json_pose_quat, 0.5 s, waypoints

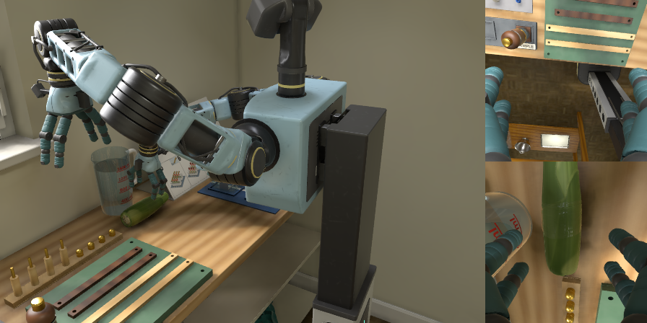R 596 -103 119, 19 -2 -98, -98 9 -19, 79, tips 18 -48 131, 19 47 131, -19 48 132, -19 -47 131. L 385 341 465, 0 0 -100, 0 -100 0, 112, tips 19 66 131, 19 -66 131, -19 -66 131, -19 66 131. Base. Camera -322 969 824, 42 -81 -41, -89 -46 -2
{"right": {"position": [0.596, -0.103, 0.119], "rotation": [0.063, -0.669, 0.737, -0.071], "gripper": 0.079, "thumb": [0.018, -0.048, 0.131], "index": [0.019, 0.047, 0.131], "middle": [-0.019, 0.048, 0.132], "ring": [-0.019, -0.047, 0.131]}, "left": {"position": [0.385, 0.341, 0.465], "rotation": [0.000, 1.000, 0.000, -0.001], "gripper": 0.112, "thumb": [0.019, 0.066, 0.131], "index": [0.019, -0.066, 0.131], "middle": [-0.019, -0.066, 0.131], "ring": [-0.019, 0.066, 0.131]}, "base": [0.000, 0.000, 0.000]}

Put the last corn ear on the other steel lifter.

{"right": {"position": [0.606, -0.093, 0.092], "rotation": [0.070, -0.669, 0.736, -0.076], "gripper": 0.080, "index": [0.019, 0.048, 0.131], "middle": [-0.019, 0.049, 0.131], "ring": [-0.019, -0.048, 0.131]}, "left": {"rotation": [0.001, 1.000, 0.000, -0.001]}}
